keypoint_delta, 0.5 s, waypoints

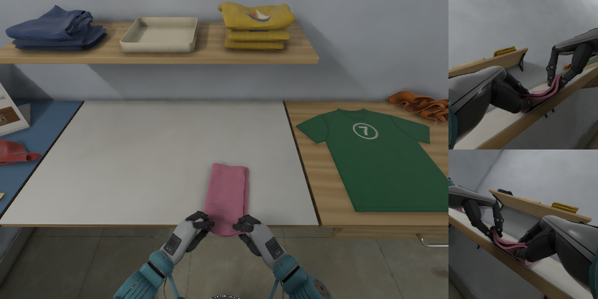R 38 575 205, -58 60 55, -21 -76 61, 0, tips 15 35 125, 21 50 125, 2 48 126. L -44 576 215, 57 60 55, -21 76 -61, 0, tips 15 -35 125, 22 -49 125, 2 -50 126. Base. Head 0 50. Camera 607, 0 76 65, 100 0 0

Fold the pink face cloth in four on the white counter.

R503470518497512480498515483t503530487i498480490m503490495 L501468518497515480498518483t503470488i496519491m503510494 B500500500 E500499
